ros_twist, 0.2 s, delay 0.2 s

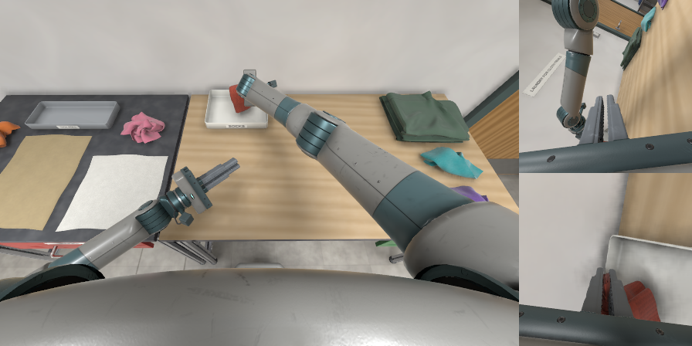R 917 39 876, 77 1 -64, -64 -1 -77, 10. L 464 80 967, 63 -78 0, -41 -33 -85, 7. Base. Head 0 60. Camera 122 2 1509, 50 0 -87, 0 -100 0

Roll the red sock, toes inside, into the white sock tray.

right_twist: {linear: {x: -0.029, y: 0.002, z: -0.029}, angular: {x: 0.00, y: 0.00, z: 0.00}}
right_gripper: {position: 0.003}
left_twist: {linear: {x: 0.000, y: 0.000, z: 0.000}, angular: {x: 0.00, y: 0.00, z: 0.00}}
left_gripper: {position: 0.009}
cmd_vel: {linear: {x: 0.000, y: 0.000}, angular: {z: 0.00}}
head: {pan: 0.00, tilt: 0.00}
